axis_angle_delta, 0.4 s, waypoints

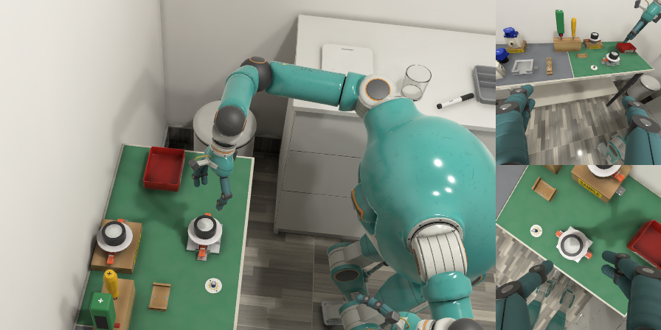R 547 -53 952, 19 14 -97, 43 -90 -5, 72, tips 0 -46 146, 12 43 147, -12 43 147. L 295 384 1034, 71 -40 -58, -46 -89 5, 126, tips 0 75 145, 12 -74 147, -12 -74 147. Base. Camera 673 905 2305, -14 -60 -79, -99 14 6

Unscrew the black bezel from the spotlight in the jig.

right position: 1.8 2.7 -4.6; rotation: -0.23 0.51 -0.83 24.6; gripper: 6.2; thumb: 0.0 0.2 0.0; index: 0.0 0.0 0.1; middle: 0.0 0.0 0.1
left position: 0.0 0.0 0.1; rotation: 0.46 0.72 -0.52 0.1
base: -0.1 0.0 0.0
